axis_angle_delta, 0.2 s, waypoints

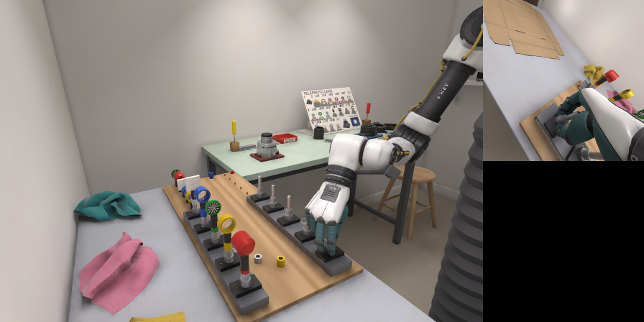R 468 -334 61, 0 1 -100, 100 7 0, 14, tips 14 31 124, 25 59 126, 6 60 125, -10 40 58, -21 41 52. Base. Camera 979 -102 459, -67 -66 -34, -69 72 -4

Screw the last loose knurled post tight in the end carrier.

position: 0.0 0.0 0.0; rotation: -0.02 0.00 -1.00 27.6; gripper: 0.1; thumb: 0.3 1.3 -0.4; index: -0.2 -0.8 -0.3; middle: 0.0 -0.6 -0.3; ring: 0.0 0.0 0.0; little: 0.0 0.0 0.0
base: 0.0 0.0 0.0
